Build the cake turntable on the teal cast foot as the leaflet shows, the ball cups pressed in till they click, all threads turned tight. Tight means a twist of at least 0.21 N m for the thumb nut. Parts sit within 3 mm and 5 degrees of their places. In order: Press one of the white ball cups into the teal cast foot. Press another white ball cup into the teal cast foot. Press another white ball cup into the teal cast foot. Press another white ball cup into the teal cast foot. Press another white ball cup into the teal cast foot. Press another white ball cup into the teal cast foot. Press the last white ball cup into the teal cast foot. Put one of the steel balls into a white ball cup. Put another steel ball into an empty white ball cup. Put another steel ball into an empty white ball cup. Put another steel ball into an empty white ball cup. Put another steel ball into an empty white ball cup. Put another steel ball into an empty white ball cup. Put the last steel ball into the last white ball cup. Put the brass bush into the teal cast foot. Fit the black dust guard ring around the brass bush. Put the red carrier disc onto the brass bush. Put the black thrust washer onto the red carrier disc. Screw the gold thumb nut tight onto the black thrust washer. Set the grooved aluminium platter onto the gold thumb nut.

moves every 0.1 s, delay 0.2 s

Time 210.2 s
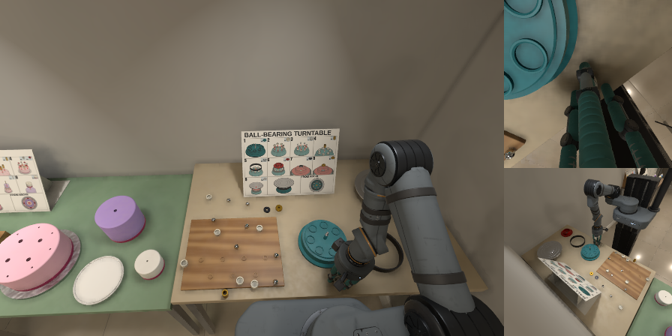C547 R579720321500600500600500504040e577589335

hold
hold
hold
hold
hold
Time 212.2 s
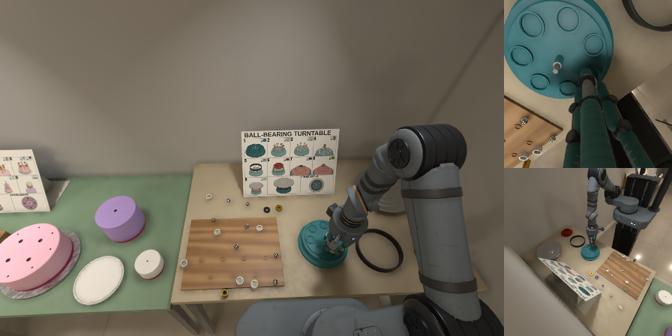C547 R575703342500600500600500504023e577573327

R506508500
R505508500
R502506501
R500504500
R499504500
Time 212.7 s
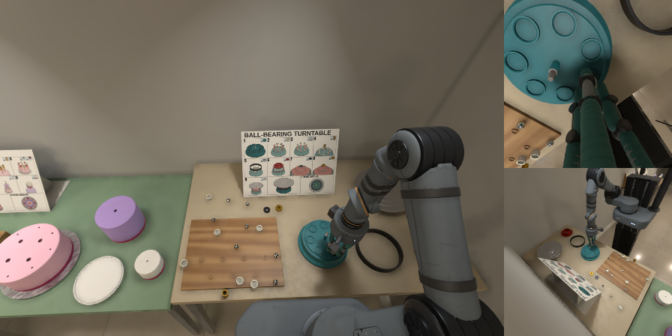C547 R577706342500600500600500504023e578575328

R500505500
R500506500
R500508500
R500510500
hold
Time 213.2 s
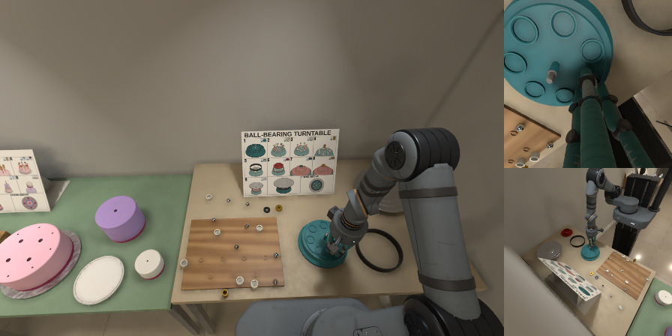C547 R577708343500600500600500504023e578577330

hold
R500504500
R500499500
R500498500
hold
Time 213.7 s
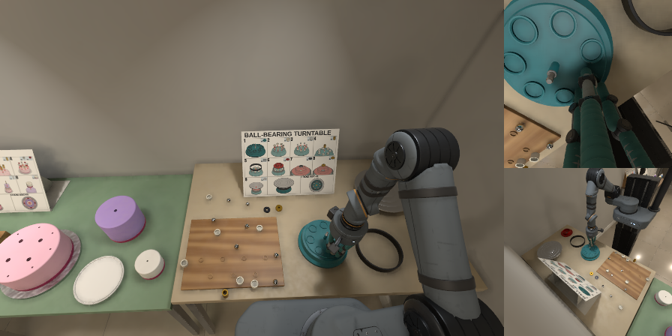C547 R577708342500600500600500504023e578576329

hold
R500500499
hold
hold
hold
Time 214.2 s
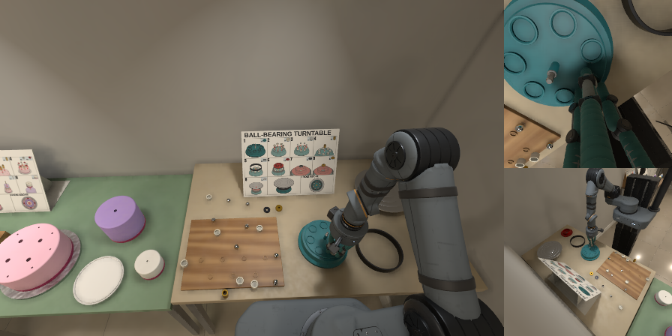C547 R577708342500600500600500504023e578576329

R500500500500500500512
hold
hold
hold
R500494500
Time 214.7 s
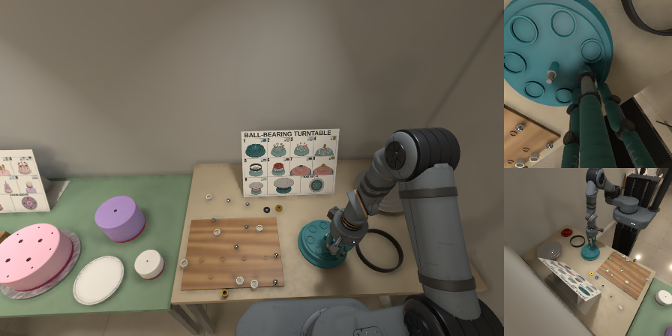C547 R577708342500600500600500504035e578576329

R500481500
R497469502500500500505
R490464504
R479470509
R466488515499500500500
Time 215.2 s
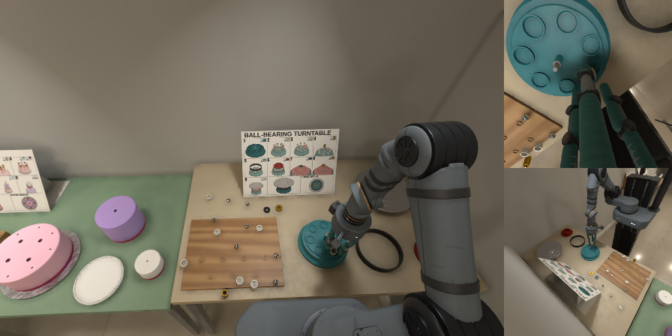C547 R575698343500600500600500504036e577570325

R456504519
R453510520
R453509520
R454509519
R454509519e470514513
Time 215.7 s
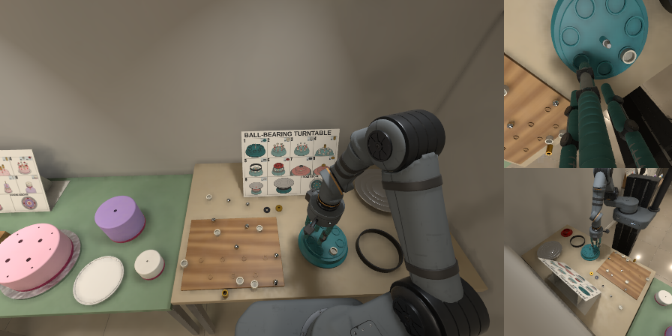C547 R555695351500600499600500504040e565567327

R453510520
R453510519
R454509519
R456509519
R460510517
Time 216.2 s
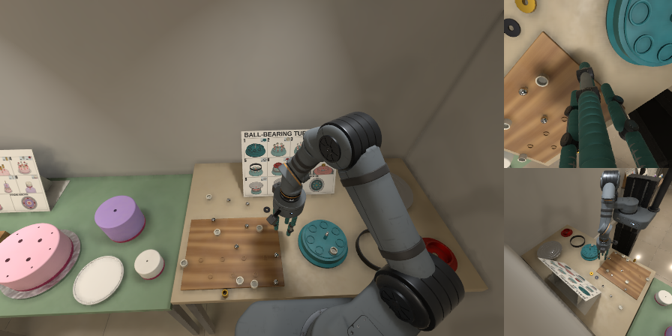C547 R530700361501600499600500504040e547575335

R466511514
R475512511
R485511507
R494506503
hold
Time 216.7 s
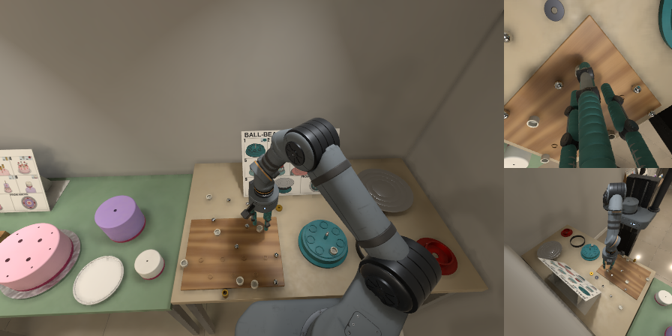C547 R511707369501600499600499504040e531584343

hold
hold
R499508500
R499517501
R499520501
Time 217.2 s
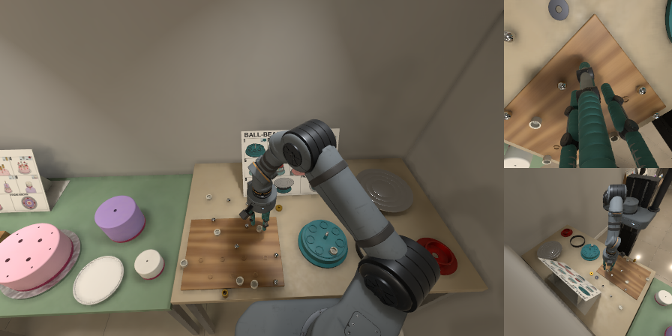C547 R511708369500600500600500504040e531585343

R499518501
R500514500
R500510500
R500505500
hold
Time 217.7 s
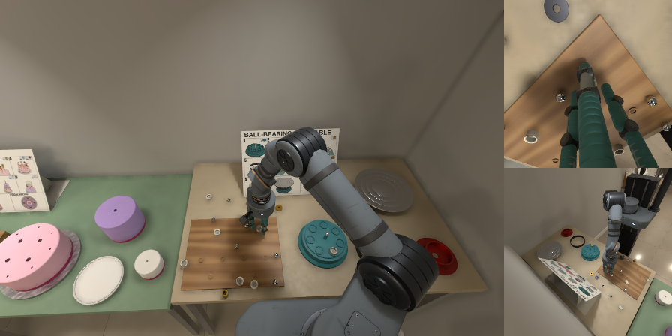C547 R511716370500600499600500504040e529591346

hold
R500500500
R500500500500500500474
hold
hold
hold
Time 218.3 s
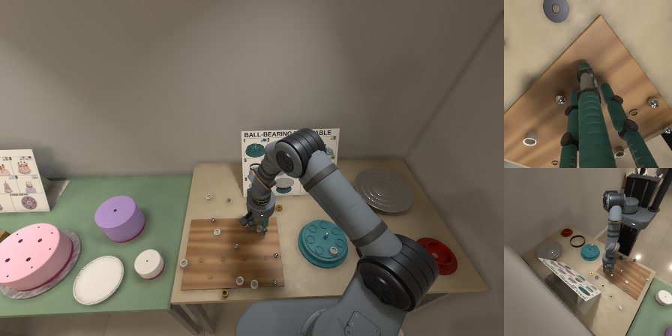C547 R510717370500600500600500504032e529592346

hold
hold
hold
hold
R501488500
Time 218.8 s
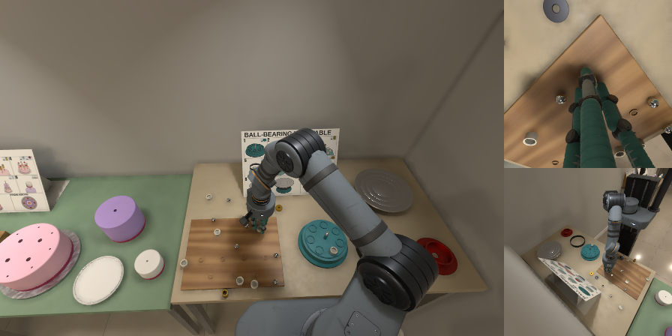C547 R510717370500600500600500504023e529592346

R504476499
R517472494
R530476489e527477485
R539482486
R544488485
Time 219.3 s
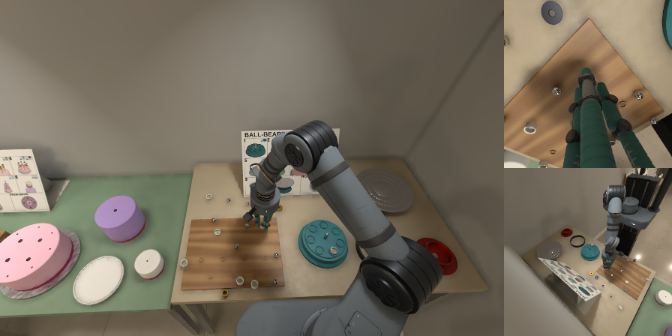C547 R516708368500600500600500504023e533585343

R544491485
R544492485
R545492485
R544492485
R541495486
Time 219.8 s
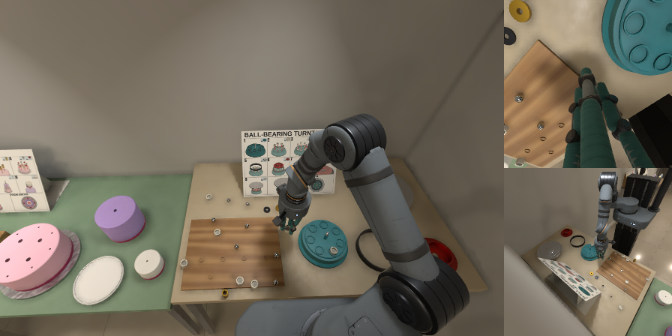C547 R539701360500600500600500504023e550576336

R535500488
R525507492
R515511495
R507508498
hold
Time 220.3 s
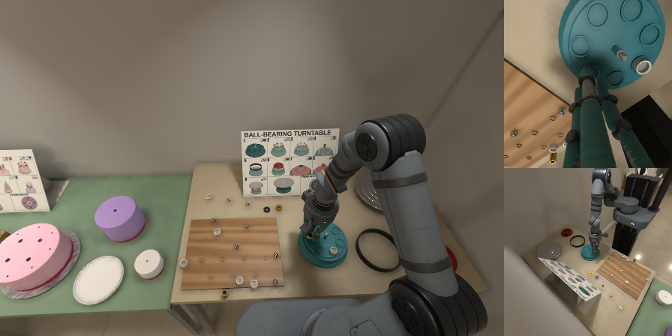C547 R557702354500600500600500504023e564574333

hold
R499500500
hold
hold
R500505500
R500509500
